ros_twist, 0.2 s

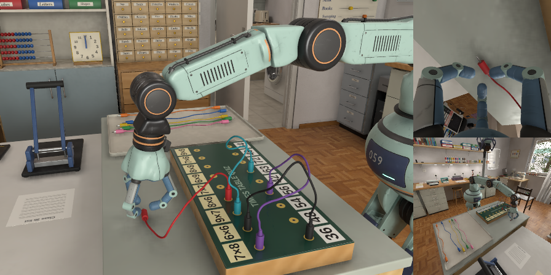R 730 58 25, 14 -6 -99, -45 89 -12, 28, tips 0 -22 132, 19 11 132, -19 11 133. Base. Camera 759 701 436, -24 -90 -37, -97 26 0

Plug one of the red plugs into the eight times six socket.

twist: {linear: {x: 0.003, y: 0.000, z: -0.065}, angular: {x: -0.13, y: 0.01, z: 0.07}}
gripper: {position: 0.027}
thumb: {thumb_x: 0.000, thumb_y: 0.000, thumb_z: 0.000}
index: {index_x: 0.000, index_y: 0.000, index_z: 0.000}
middle: {middle_x: 0.000, middle_y: 0.000, middle_z: 0.000}
cmd_vel: {linear: {x: 0.000, y: 0.000}, angular: {z: 0.00}}
